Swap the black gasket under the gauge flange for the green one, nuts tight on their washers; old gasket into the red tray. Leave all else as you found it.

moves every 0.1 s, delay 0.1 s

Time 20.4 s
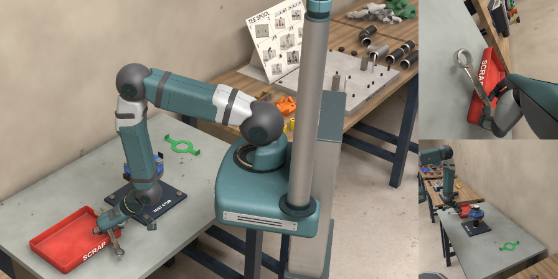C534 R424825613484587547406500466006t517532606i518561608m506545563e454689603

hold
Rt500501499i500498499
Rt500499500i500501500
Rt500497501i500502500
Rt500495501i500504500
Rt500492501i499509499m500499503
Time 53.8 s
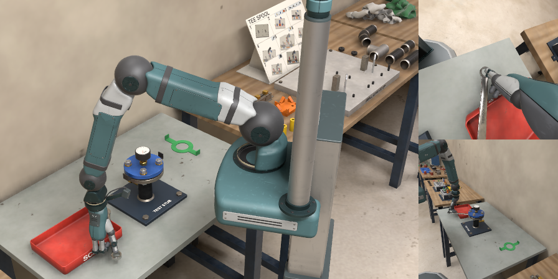C534 R427819604522580556471560426000t564596580i523581605m505584611e455679593

R501479503500504501500
R501471514500515505500
R503469525501528510500
R503470535500537513500
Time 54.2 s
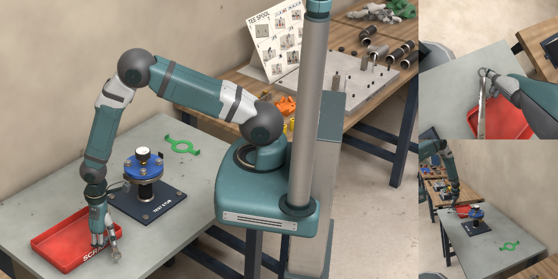C534 R427812606525580554463560429000t564596580i523581605m505584611e458672594

R504473538499541514500
R505475540498543515500
R505475540498543516500
R506475541497542517500
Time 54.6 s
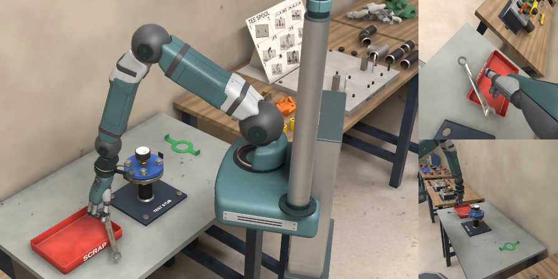C534 R429801619534587537421547462000t564596580i523581605m505584611e467661604

R507475542496542518500
R508474542495541519500
R509474542495540519500
R509476540495538519500
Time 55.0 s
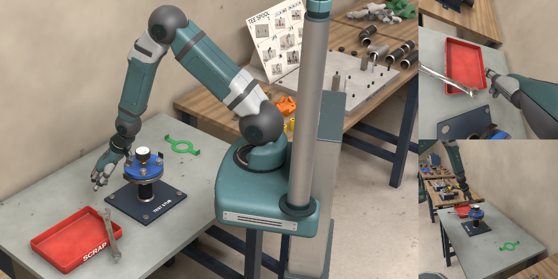C534 R431791635526596513404524515000t564596580i523581605m505584611e477652612

R508478537495534519500
R507483529496526515500
R506489520497517510500
R503495511499509505500
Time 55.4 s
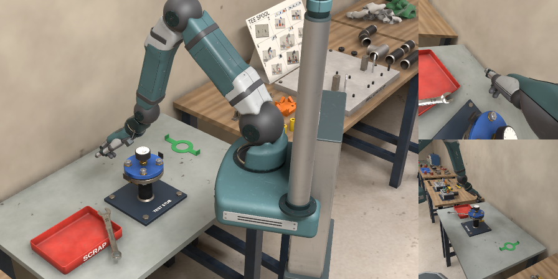C534 R434782648502600498418503557000t564596580i523581605m505584611e486647617

R502498505500503502500
hold
hold
hold
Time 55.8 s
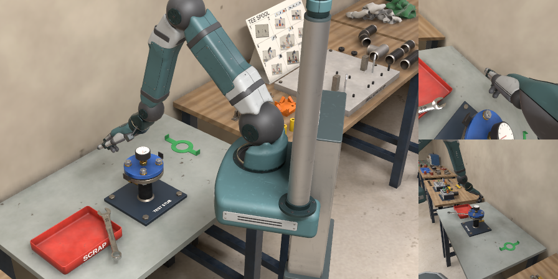C534 R434780651497600497423500563000t564596580i523581605m505584611e487646618

Rt507491506i500502506m500501501
Rt512463524i499510516m499506506
Rt496431541i498521519m499513511
Rt458410539i498522512m499519512
Rt443423523i499513504m500513507
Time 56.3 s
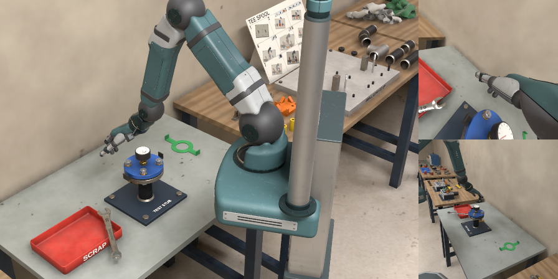C534 R434780651497600497422500563010t575566600i522592621m505591617e487646618

Rt452454506i500504500m500507503
Rt476478497m500503501
Rt491491497
Rt496498499i500499500m500498500
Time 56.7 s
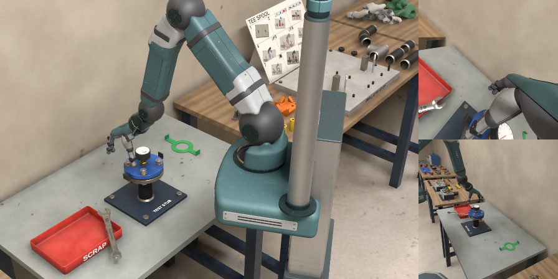C534 R434780651497600497422500563096t519492624i521606624m504605625e487646618

R501507501t498507501i500495501m500494500
R503518503500501500500
R504526505500502500500i500493501m500494501
R505528506500502500500t500506501m500498500
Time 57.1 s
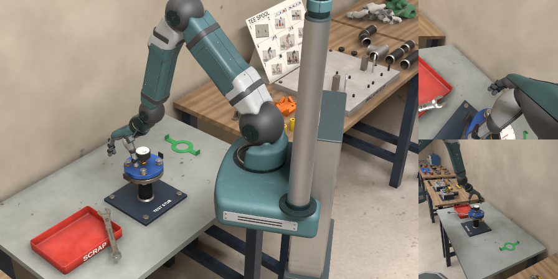C534 R435783652497600497423500563092t515494624i521602625m504601625e485649620

R516520517502502498500t500515502i499489502m500495501
R533509534506501495500t500505501i500497501m500498500
R544501548508500493500t500511501i500493501m500495500
R547501557510499492500t485492499i500504499m500501500
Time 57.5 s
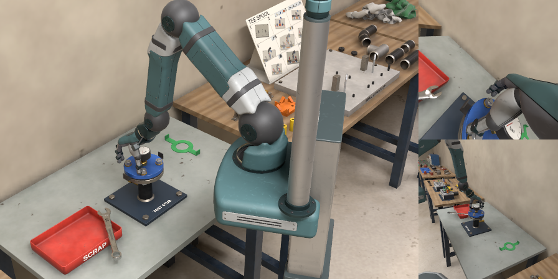C534 R441791658500600500424500565076t533503625i521593627m504596626e484654627

R538500550508499494500t463487504
R525504531505498496500t448482508
R510503505t464493501
R509501483502496498500t449496504
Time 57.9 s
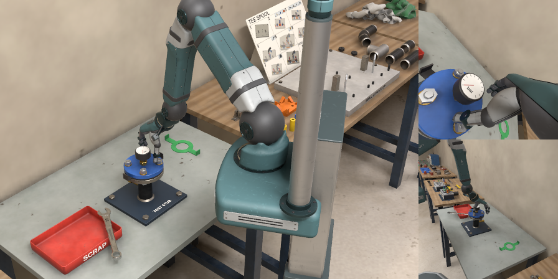C534 R456791677507599508427500568083t555498618i521596626m504597626e493654635

R498503467500494501500t450503503
R472501455496496505500t489505500
R454499445493498507500t506504502
R451501438491498508500t512503502
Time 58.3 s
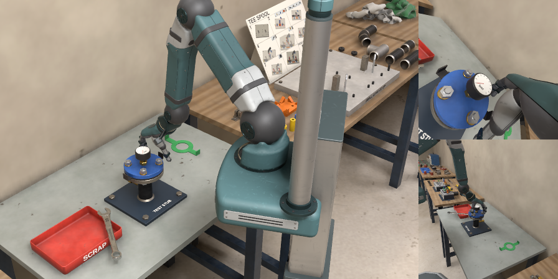C534 R455791668505600506425500566091t503494623i519603624m503598626e491653631

R459500459493499506500m500497500
R470502488
R492501516501500499500i501498500m501495500
R521500536506500496500
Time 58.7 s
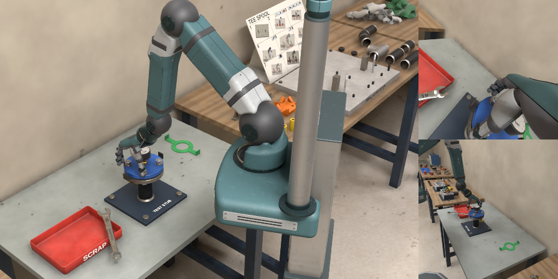C534 R439791652498600497424500565085t514497625i521597626m504598625e482654624

R541499550508500493500m501500500
R546499557509499492500t486501501m500501500
R538500543508498494500t478509504
R528499510t490504500
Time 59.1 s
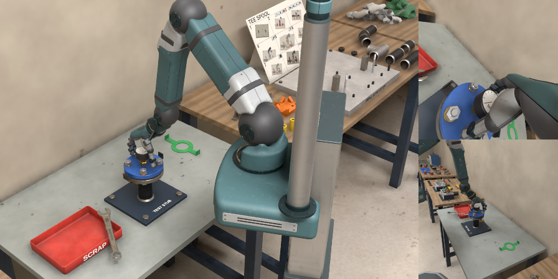C534 R451791670506600506425500566088t523493624i521597625m505597625e490654632

R503497480500499501500t488511502
R477499459495499505500t494504500
R460500449492499507500t499500500
R454500442490499508500t500499500m502497500
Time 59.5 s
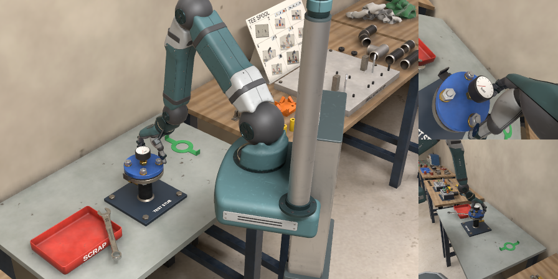C534 R454791667505600506425500566087t515498624i520601624m503600625e490653631

R459500459493500506500
R469502487i502495501m500499500
R492502516501499499500i501498500m501496500
R521500537506500496500
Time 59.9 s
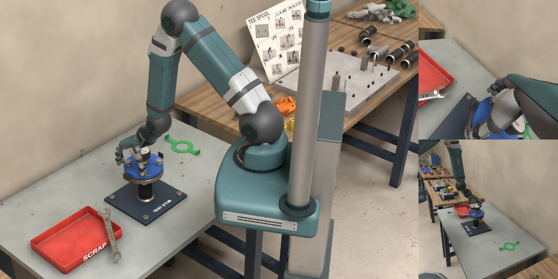C534 R439791652498600497424500565086t515497624i521597625m504598625e483654624

R541499549508500493500i501500500
R546499556509499492500t486502501
R538502542508498494500t476508503
R528501510
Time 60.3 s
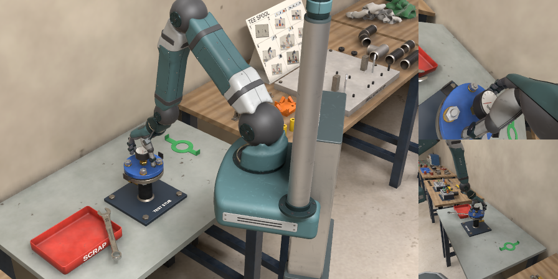C534 R451791669506600506425501566088t522493624i521597625m504597625e490654632

R503497481501499501500t486510502
R478498459495499505500t496503500
R460500449492500507500t500501500
R455501442490500508500i501496501
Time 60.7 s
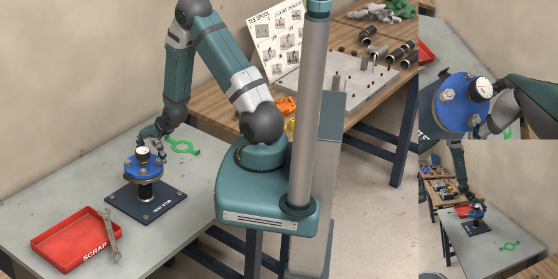C534 R454790667505600507424499565087t514497624i521600624m503600625e491653631

R459501460493500506500i500499501
R470502488
R493502516501499498500
R521500536505500495500
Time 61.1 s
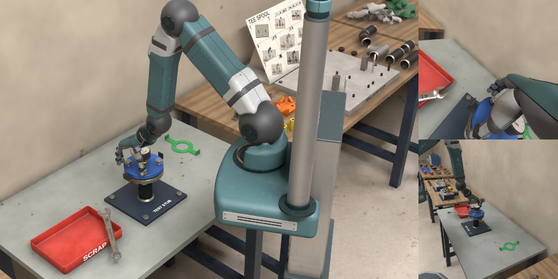C534 R439791652497600497424500565085t515497624i521597626m504598625e483654624

R540499549508500493500
R545499556510499493500t486501501
R534503547508498494500t479506503
R516502523t491502501
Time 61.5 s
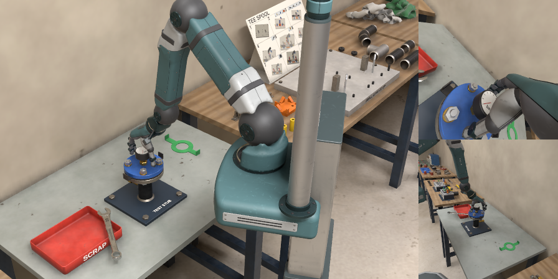C534 R451791670505600506425500566087t522495624i521597626m504597625e490654632

R502500509t479510503
Rt491509501
Rt499502500
R505496499501500500500t501500500
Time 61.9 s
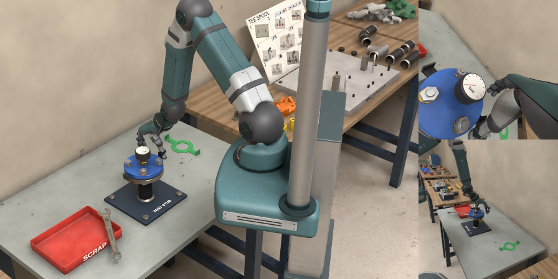C534 R455791676509599509424501565084t513497625i521597626m504597625e492654635

R513491499502500499500t503498500
R507483493502494496500t502499500
R491475483500486492500
R473476468499476487500
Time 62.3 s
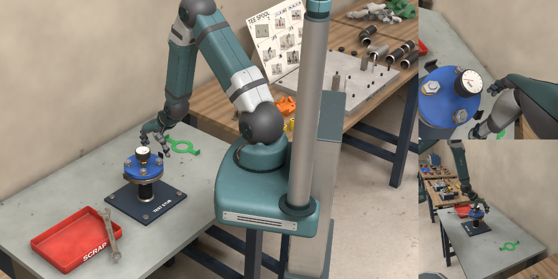C534 R458788675510599511423501563085t515497625i521597626m504597625e494651633

R462483456499468483500
R459490448499462481500
R461494444499460480500
R465498440499459481500
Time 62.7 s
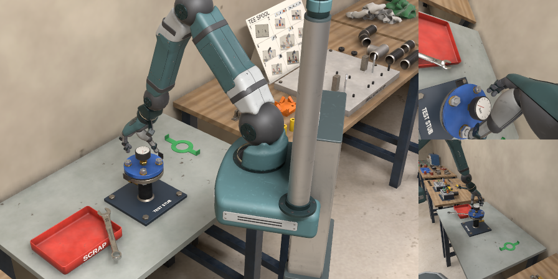C534 R446780660526595518406520527085t515497625i521597626m504597625e491645620

R469502438499459482500
R473510437499459483500
R477520437499460484500
R483533438499462485500
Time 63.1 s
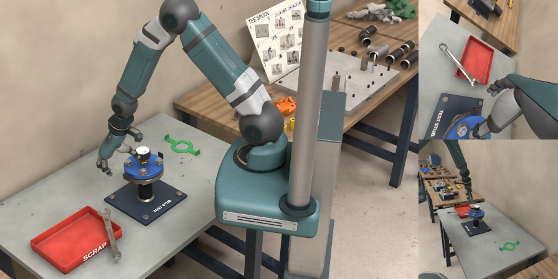C534 R434780637534587535415544473085t515497625i521597626m504597625e482646609

R488544443499465486500
R493549449499468488500
R495549455499472490500
R497541464499478493500
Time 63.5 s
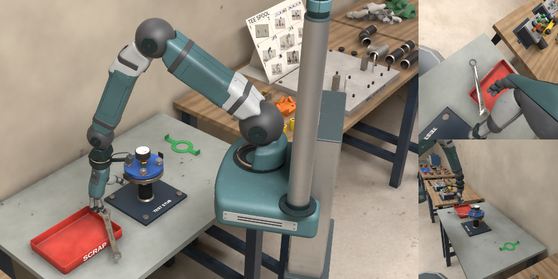C534 R428796615529581550448557436085t515497625i521597626m504597625e467659600

R498530475499485495500
R500517486500491497500
R500507495500496499500
hold
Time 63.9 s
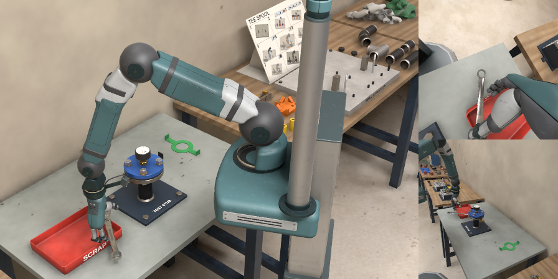C534 R427809604523580556470560426085t515497625i521597626m504597625e459670593

hold
hold
R500500500t507504501i500504499m500501500
Rt536524499i501512496m500509500
Rt556552485i503533484m500529496
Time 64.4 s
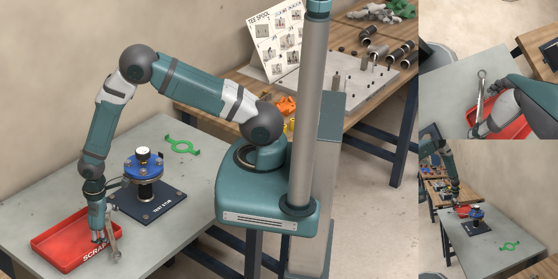C534 R427809604522580556471560426084t519498625i521598625m504597625e458671593

Rt551576466i505540475m500541489
Rt515584453i504531479m500539483
Rt488563461i503516486m500529481
Rt479534479i501507493m500513490
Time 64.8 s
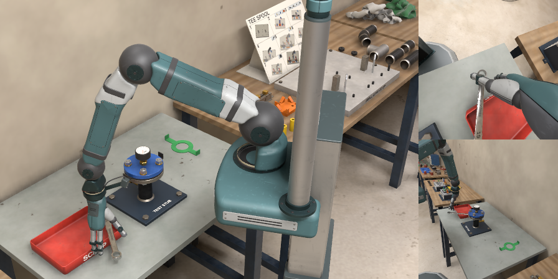C534 R427809604522580556471560426043t577581587i526638602m504641613e458671593

Rt486512494i500500499m500504497
Rt495503499i499482511m500488508
Rt502498502i497457514m500464514
Rt504495504i497447505m500445508
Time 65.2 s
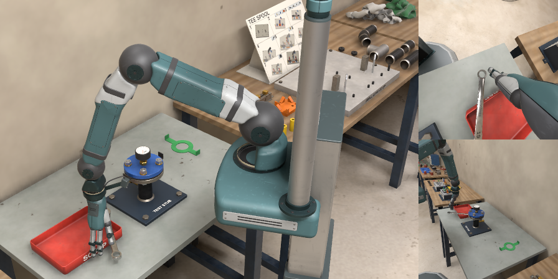C534 R427809604522580556471560426020t559602575i526632606m504643611e458671593

Ri498457495m500451499
Rt503496502m501468492
Rt503497501
Rm500495497
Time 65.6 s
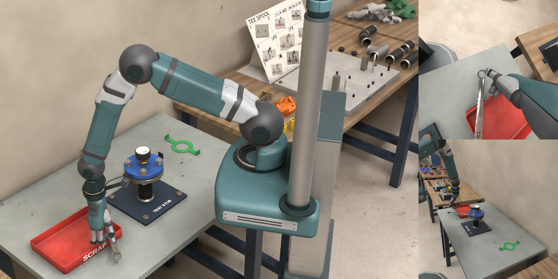C534 R427809604522580556471560426000t563597579i523581606m505587613e458671593

hold
R501506500
R501515500500499500500
R501525500500498500500
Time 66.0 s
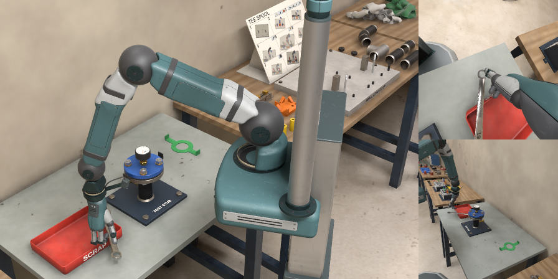C534 R427811604522580556471560426000t565595580i523580605m505584611e458671593

R500530500
R501528500500501500500
R503522500500504500500
R506513502500509501500
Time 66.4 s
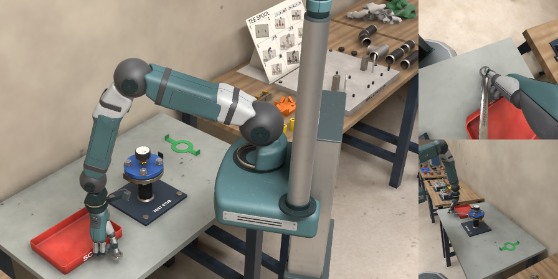C534 R428822604523580556471560426000t565595580i523580605m505584611e454680593

R509505503500514501500
R511501503500517500500
R511500502500518500500
R511500502500518500500
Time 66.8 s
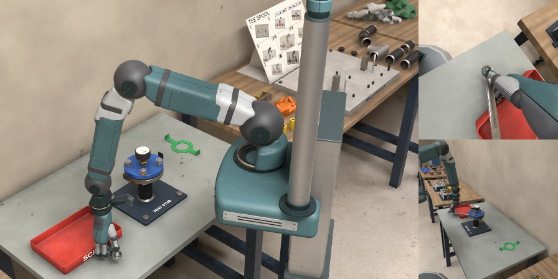C534 R432824604533580551457560433000t565595580i523580605m505584611e454682595

R511500501500518500500t499500500
R511500500500517500500
R510500500500516500500
R507500500500511500500t500501500
